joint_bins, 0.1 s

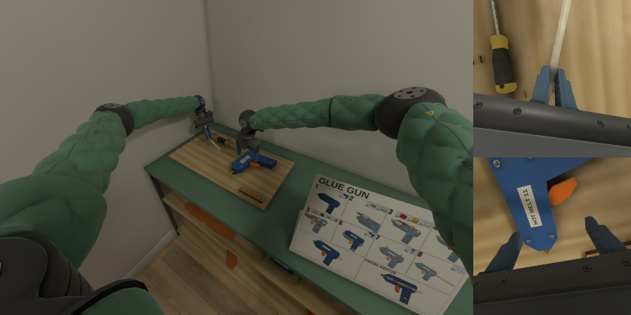R joints 96 0 -115 75 -78 67 -89, 809 218 895, 0 -1 -100, -34 -94 1, 94. L joints 82 43 -99 50 121 -90 -122, 920 489 878, -29 -41 -86, -81 58 0, 10. Torso joints 711. Base. Head 20 40. Camera 148 36 1479, 71 26 -65, 34 -94 0

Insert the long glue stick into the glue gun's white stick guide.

126 124 128 122 128 128 129 211 128 128 128 128 128 128 128 0 130 128 128 128 128 128
